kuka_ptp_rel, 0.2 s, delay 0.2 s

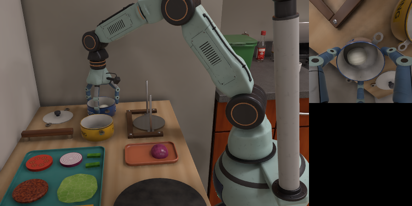R joints 21 20 87 4 62 -51, 476 -184 44, 0 0 -100, 88 47 0, 107, tips 0 -61 147, 53 31 147, -54 31 146. Torso joints 175. Base. Camera 230 860 510, 3 -91 -40, -100 -3 -1

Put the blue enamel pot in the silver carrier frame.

GRIP(89.2)
SET_thumb({thumb_x 0.0, thumb_y 0.9, thumb_z 0.2})
SET_index({index_x -1.3, index_y -0.8, index_z -0.3})
SET_middle({middle_x 1.3, middle_y -0.3, middle_z -0.3})
